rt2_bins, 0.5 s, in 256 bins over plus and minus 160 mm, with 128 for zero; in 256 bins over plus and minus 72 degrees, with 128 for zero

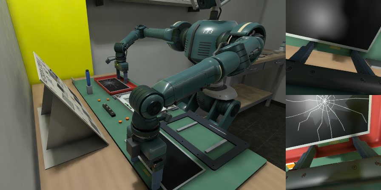R 407 -343 27, -2 0 -100, 7 -100 0, 95. L 629 368 22, 0 0 -100, -7 100 0, 96. Base. Camera 793 647 392, -44 -80 -41, -88 48 2

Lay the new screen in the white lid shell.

0 128 128 128 128 128 128 34 126 128 128 128 128 128 34 128 128 128
